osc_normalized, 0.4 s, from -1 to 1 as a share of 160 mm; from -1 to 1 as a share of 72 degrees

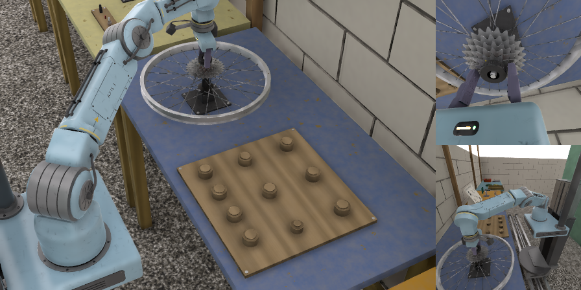R 603 452 964, -2 3 -100, 17 98 3, 54. Base. Camera -16 -909 1949, 33 66 -67, 89 -45 -1

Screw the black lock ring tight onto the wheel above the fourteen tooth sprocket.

[-0.123, -0.035, 0.000, -0.002, -0.008, 0.649, -0.49, 0.000, 0.000, 0.000]
